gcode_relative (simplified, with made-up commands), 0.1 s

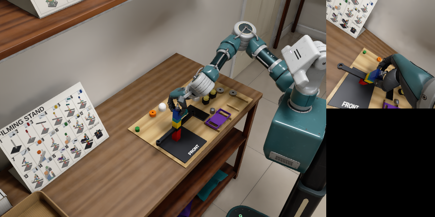R 506 10 200, 0 1 -100, 97 -24 0, 29, tips 15 24 124, 24 68 126, 6 69 125, -10 43 56, -22 42 50. Base. Camera 53 933 1179, 36 -63 -69, -87 -50 1

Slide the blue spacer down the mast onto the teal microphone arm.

G91 G1 X0.0 Y0.0 Z0.0 A0.0 B0.0 C0.0 S42.1
M100 (thumb) 0.0 -1.7 0.0
M100 (index) 0.0 2.8 -0.5
M100 (middle) 0.0 2.5 0.0
M100 (ring) 0.1 -1.1 2.0
M100 (little) -0.2 -0.5 1.5
